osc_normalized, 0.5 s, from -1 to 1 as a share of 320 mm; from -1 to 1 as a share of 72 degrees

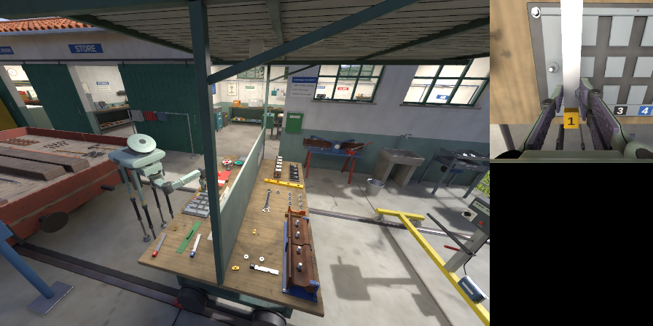R 688 230 100, 2 0 -100, 27 -96 1, 26. Base. Camera 1770 -853 1190, -42 78 -45, 87 48 2

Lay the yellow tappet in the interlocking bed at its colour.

[-0.001, 0.012, -0.043, 0.003, 0.009, 0.002, 0.99, 0.000, 0.000, 0.000]
